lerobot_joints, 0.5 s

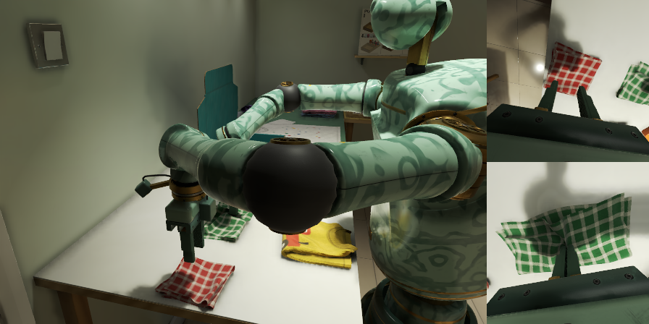R joints 103 11 -103 85 117 -92 101, 521 -8 806, 0 0 -100, 1 -100 0, 2. L joints 117 52 -109 104 -113 96 21, 519 270 870, -1 -1 -100, 0 -100 1, 38. Torso joints 212. Base. Camera 284 767 1266, 24 -90 -37, -97 -26 0
{"right_j1.pos": 103.1, "right_j2.pos": 10.8, "right_j3.pos": -102.5, "right_j4.pos": 85.4, "right_j5.pos": 117.4, "right_j6.pos": -91.9, "right_j7.pos": 101.4, "right_grip.pos": 1, "left_j1.pos": 116.7, "left_j2.pos": 52.3, "left_j3.pos": -108.6, "left_j4.pos": 104.3, "left_j5.pos": -112.9, "left_j6.pos": 95.7, "left_j7.pos": 21.2, "left_grip.pos": 34, "t1.pos": 212.1, "forward.pos": 0.0, "left.pos": 0.0, "turn_left.pos": 0.0}

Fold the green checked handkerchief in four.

{"right_j1.pos": 106.4, "right_j2.pos": 10.3, "right_j3.pos": -102.0, "right_j4.pos": 85.3, "right_j5.pos": 122.1, "right_j6.pos": -95.0, "right_j7.pos": 102.3, "right_grip.pos": 0, "left_j1.pos": 116.6, "left_j2.pos": 52.3, "left_j3.pos": -108.6, "left_j4.pos": 104.3, "left_j5.pos": -112.9, "left_j6.pos": 95.6, "left_j7.pos": 21.2, "left_grip.pos": 34, "t1.pos": 212.2, "forward.pos": -0.1, "left.pos": 0.0, "turn_left.pos": 0.0}
